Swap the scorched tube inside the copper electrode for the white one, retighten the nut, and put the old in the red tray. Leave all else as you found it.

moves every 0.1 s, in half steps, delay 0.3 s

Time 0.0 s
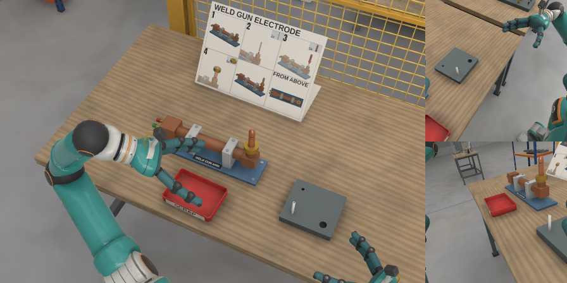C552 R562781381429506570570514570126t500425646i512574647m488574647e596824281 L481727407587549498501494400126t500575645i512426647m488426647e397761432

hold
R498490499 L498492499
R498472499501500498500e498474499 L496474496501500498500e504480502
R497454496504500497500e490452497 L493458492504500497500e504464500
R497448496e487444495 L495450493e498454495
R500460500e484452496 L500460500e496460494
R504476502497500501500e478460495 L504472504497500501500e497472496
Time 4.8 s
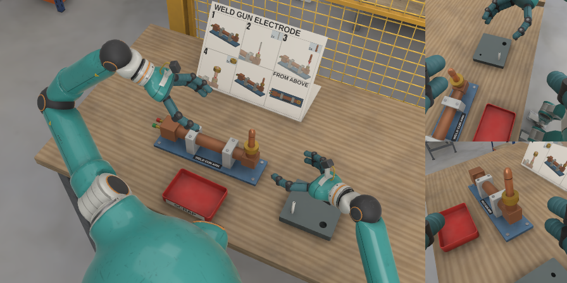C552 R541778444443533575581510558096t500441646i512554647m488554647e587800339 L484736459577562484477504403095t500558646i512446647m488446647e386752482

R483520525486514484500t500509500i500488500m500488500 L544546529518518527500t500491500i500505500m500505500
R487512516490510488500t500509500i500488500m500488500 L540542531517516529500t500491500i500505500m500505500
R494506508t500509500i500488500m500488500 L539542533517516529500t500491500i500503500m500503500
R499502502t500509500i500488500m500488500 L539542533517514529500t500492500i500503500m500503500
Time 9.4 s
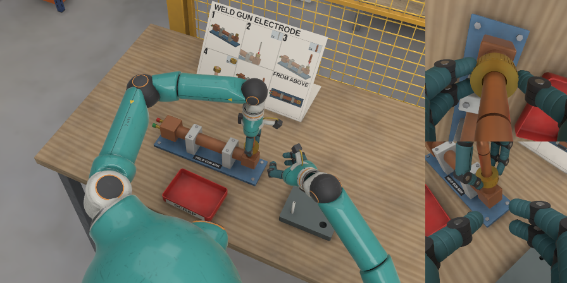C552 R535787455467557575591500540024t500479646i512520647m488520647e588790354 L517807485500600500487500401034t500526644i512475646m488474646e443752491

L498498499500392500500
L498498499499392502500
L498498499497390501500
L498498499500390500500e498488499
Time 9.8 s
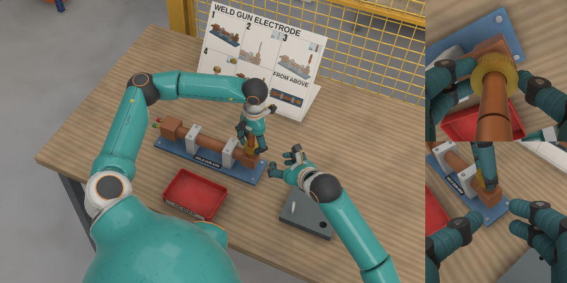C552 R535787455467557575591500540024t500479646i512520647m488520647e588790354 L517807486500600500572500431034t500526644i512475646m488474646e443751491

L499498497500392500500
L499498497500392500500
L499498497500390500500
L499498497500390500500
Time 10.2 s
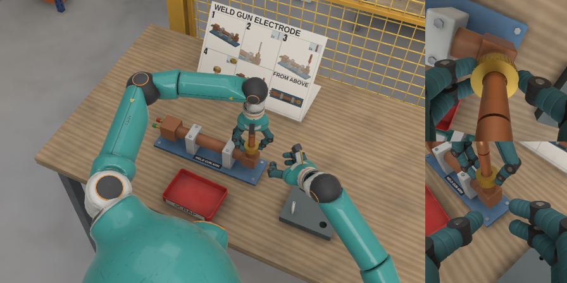C552 R535787455467557575591500540024t500479646i512520647m488520647e588790354 L517807486500600500600500496034t500526644i512475646m488474646e443750491

L499498497498392499500
L499498497498392499500
L499498497499392502500e502486496
L500498496499392502500
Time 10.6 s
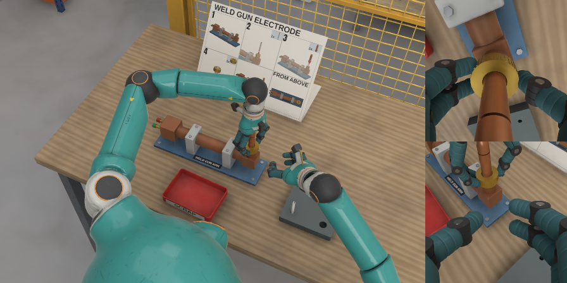C552 R535787455467557575591500540024t500479646i512520647m488520647e588790354 L517807486500600501570500572034t500526644i512475646m488474646e443749491

L500498496500390500500
L500498496500390500500
L502498496500392500500
L501498498500400500500
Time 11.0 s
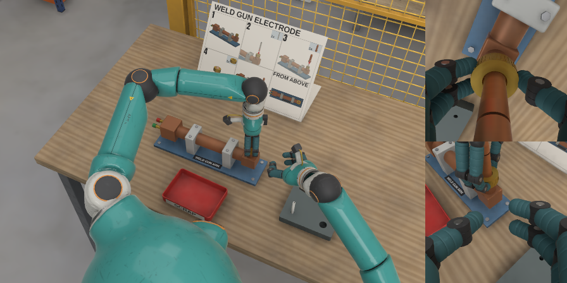C552 R535787455467557575591500540024t500479646i512520647m488520647e588790354 L517807486500600500495500600034t500526644i512475646m488474646e443747490

L501498498500438500500
L501498498500478500500
hold
hold
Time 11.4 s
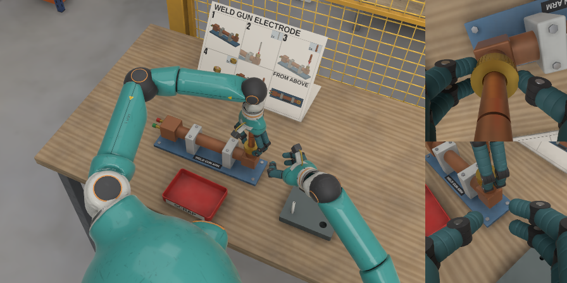C552 R535787455467557575591500540024t500479646i512520647m488520647e588790354 L517807486500600500421500561034t500526644i512475646m488474646e442746490

Lt500479493i500516496m500516496
L501498498500502500500t500493498i500506499m500506499
L501498498500504500500t500501500i500499500m500499500
L501498498500510500500t500502500i500498500m500498500
L501500498500530500500t500502500i500497500m500497500
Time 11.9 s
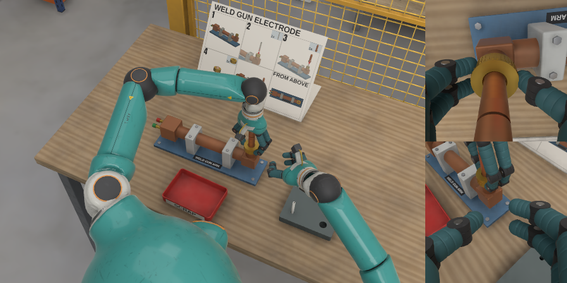C552 R535787455467557575591500540024t500479646i512520647m488520647e588790354 L517807486500600500418500558035t500527645i512475646m488474646e442746490

L500500500500556500500
L502500501500582500500
L502500501500600500500e502502501
L500500500500608500500
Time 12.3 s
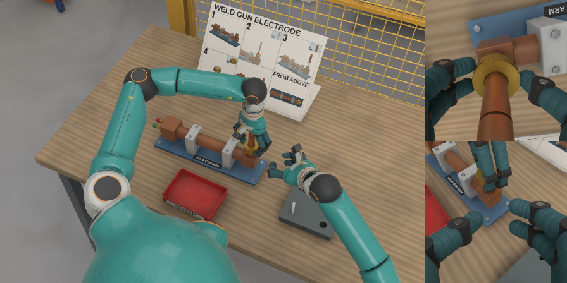C552 R535787454467557575591500540024t500479646i512520647m488520647e588790354 L517807486500600500434500575041t500530645i512472646m488471646e442746490

L500500500500608500500
L500500500501608498500t500500499
L501500498501608498500
L500500500500608500500t500499499
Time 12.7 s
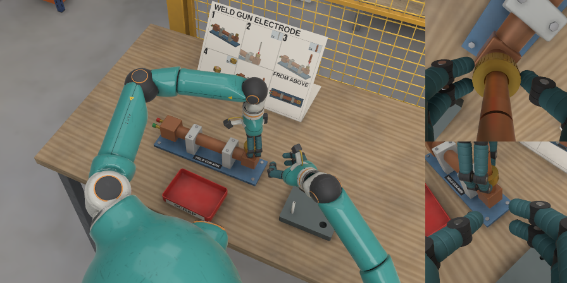C552 R535787455467557575591500540024t500479646i512520647m488520647e588790354 L517807486500600500497500600042t500530645i512472646m488471646e443747490

L500500500500610500500
L500500500500610500500e500500500
L500500500500608500500
L501498498501608498500
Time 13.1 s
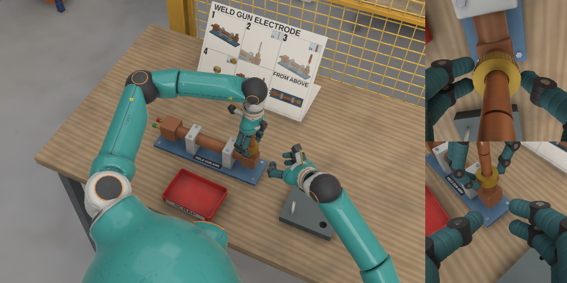C552 R535787455467557575591500540024t500479646i512520647m488520647e588790354 L517807486500600500572500570042t500531644i512471646m488471646e443749491

L501500498501610498500
L500500500500610500500t500500501
L500500500500608500500
L500500500500608500500i500499500m500499500
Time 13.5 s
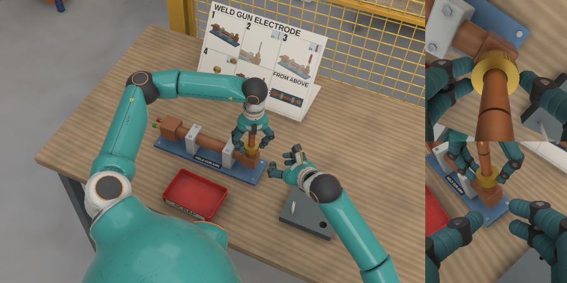C552 R535787454467557575591500540024t500479646i512520647m488520647e588790354 L517807485500600500600500494042t500530644i512471646m488471646e443750491

L500500500500610500500
L500500500498610499500e498498499
L498500499498608499500t500501500i500499500m500499500
L498498499501608498500i500499500
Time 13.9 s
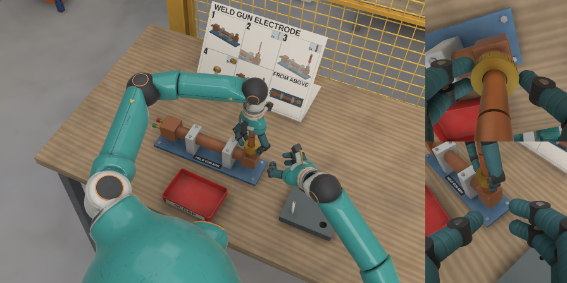C552 R535787455467557575591500540024t500479646i512520647m488520647e588790354 L517807485500600500562500422042t500530645i512471646m488471646e443752491

L500502500501608498500t500502500
L500500500500608500500
L500500500500610500500i500499500
L500500500500610500500
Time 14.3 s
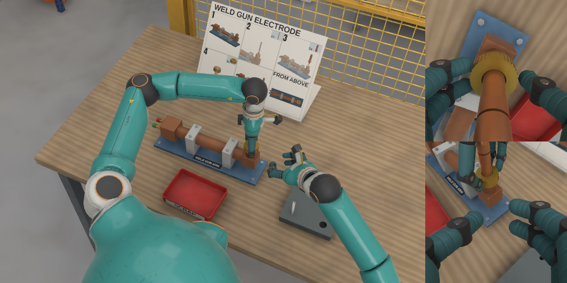C552 R535787455467557575591500540024t500479646i512520647m488520647e588790354 L517807485500600500484500401044t500531645i512470646m488470646e443752491

L499500502500600500500
L499500502500562500500
L500500500500522500500
hold
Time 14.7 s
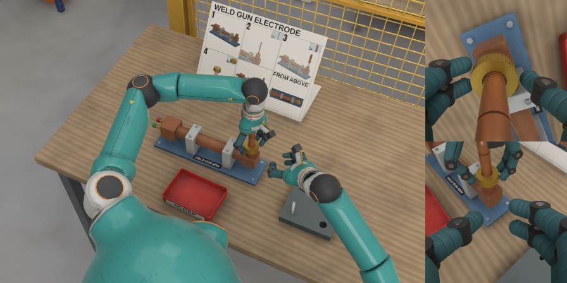C552 R535787455467557575591500540024t500479646i512520647m488520647e588790354 L517807485500600500417500445045t500532645i512469646m488470646e443753491

L500500500
Lt500497500i500504500m500504500
Lt500496500
L500500500500498500500i500505500m500505500
L500500500500496500500t500496500i500504500m500499500
L500500500500490500500t500501500i500504500m500499500
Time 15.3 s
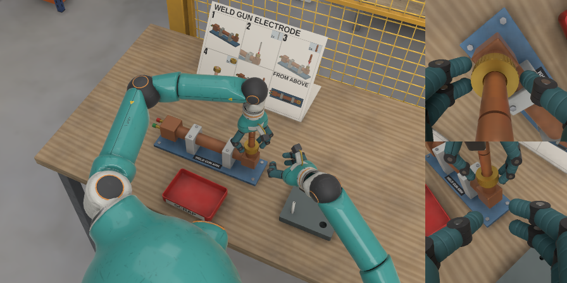C552 R535787455467557575591500540024t500479646i512520647m488520647e588790354 L517807485500600500408500461045t500532645i512470646m488470646e443754491

L500500500500470500500t500490498i500507498m500508498
L500500500500444500500t500480493i500515495m500517495
L500500500500418500500t500471489i500521493m500523493e498490499
L499500502500400500500t500478492i500516495m500517495
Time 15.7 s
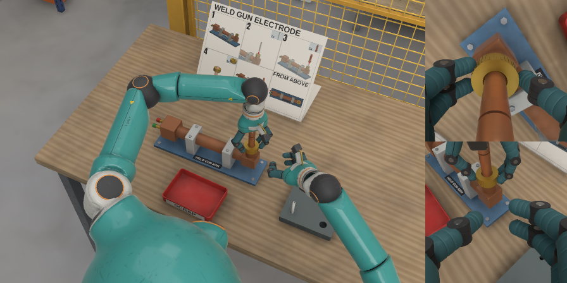C552 R535787455467557575591500540024t500479646i512520647m488520647e588790354 L517807485500600500410500457039t500529645i512473647m488471647e443754491

L499498502500392500500t500481493i500515496m500516496
L497498501499390502500t500478492i500517495m500518495
L497498501499392502500t500475490i500519494m500520494
L498498499499392502500t500474489i500520493m500521493
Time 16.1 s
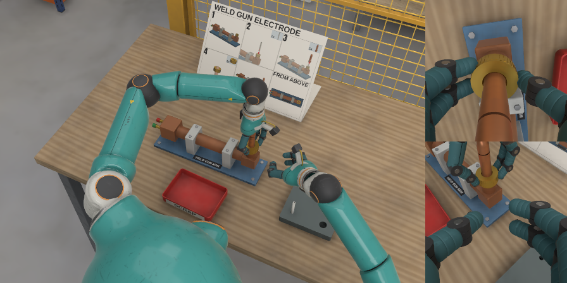C552 R535787454467557575591500540024t500479646i512520647m488520647e588790354 L517807485500600500448500415035t500526645i512475646m488474646e443753491

L498498499500390500500
L496498498500390500500e500490500
L496498498499392502500
L496498498499392502500
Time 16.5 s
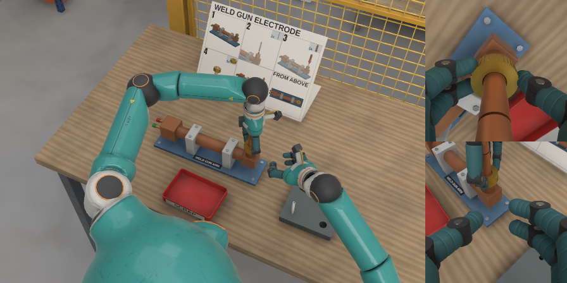C552 R535787455467557575591500540024t500479646i512520647m488520647e588790354 L518807486500600500528500404035t500526645i512475646m488474646e443752491

L497498496499390502500
L497498496500390500500
L497498496500392500500
L498498495498392499500e498488499
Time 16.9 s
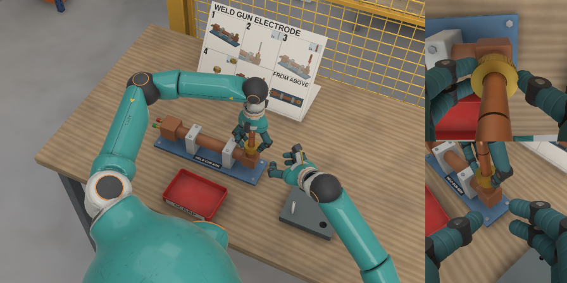C552 R535787455467557575591500540024t500479646i512520647m488520647e588790354 L518807486500600500594500466034t500526644i512475646m488474646e443751491

L498498495498392499500
L500498496499392502500
L500498496499390502500
L500498496500390500500
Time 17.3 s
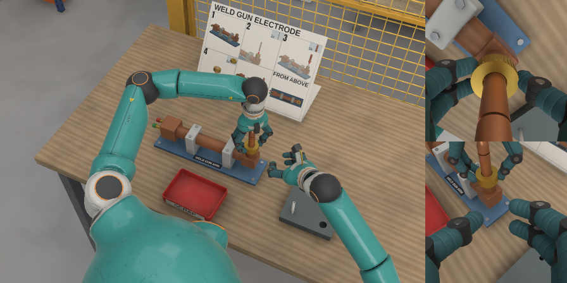C552 R535787455467557575591500541024t500479646i512520647m488520647e588790354 L517807486500600500593500537034t500526644i512475646m488474646e443749491

L500498496500392500500
L502498496500392500500
L502498496500390500500
L502498496500392500500e499486497
